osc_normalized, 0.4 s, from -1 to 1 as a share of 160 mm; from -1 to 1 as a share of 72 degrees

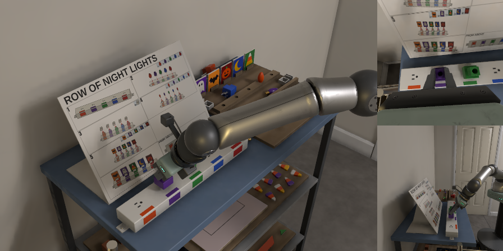R 799 272 947, 52 -25 -82, -44 -90 0, 21. Base. Camera 493 1015 1703, 24 -76 -61, -95 -30 0

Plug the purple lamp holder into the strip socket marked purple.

[-0.001, -0.001, -0.020, 0.000, 0.000, 0.000, 0.78, 0.000, 0.000, 0.000]
